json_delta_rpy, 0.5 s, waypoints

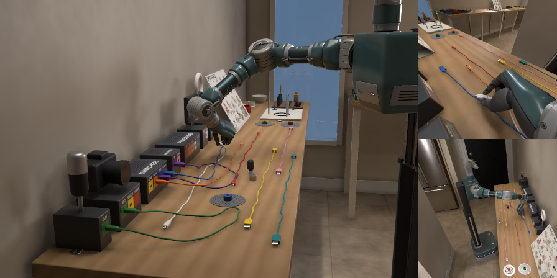R 467 -425 49, 6 -54 -84, -100 -10 -1, 1, tips 15 35 125, 17 57 127, 7 45 63, -10 43 56, -22 42 51. Base. Camera 708 1234 454, -11 -97 -23, -99 12 -2

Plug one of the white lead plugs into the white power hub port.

{"arm": {"position": {"x": 3.1, "y": 26.3, "z": 2.7}, "rotation": {"roll": 0.4, "pitch": 0.1, "yaw": 32.1}, "grip": 0.00, "thumb": {"thumb_x": 2.0, "thumb_y": 15.0, "thumb_z": -5.0}, "index": {"index_x": 1.0, "index_y": -16.1, "index_z": -6.0}, "middle": {"middle_x": 0.0, "middle_y": 0.1, "middle_z": 0.0}, "ring": {"ring_x": -0.1, "ring_y": 0.3, "ring_z": -0.2}, "little": {"little_x": 0.4, "little_y": 0.0, "little_z": -0.1}}}
